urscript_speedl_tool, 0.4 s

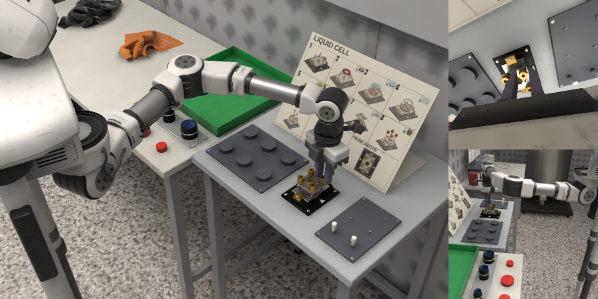R 217 935 990, 0 100 0, 54 0 -84, 23. Base. Camera 1006, -3 64 76, 100 4 0

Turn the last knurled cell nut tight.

speedl(in_tool([0.001, -0.001, 0.001, 0.00, 0.00, -2.09]), a=5)
rq_move(202)
set_base([0.000, 0.000, 0.000])
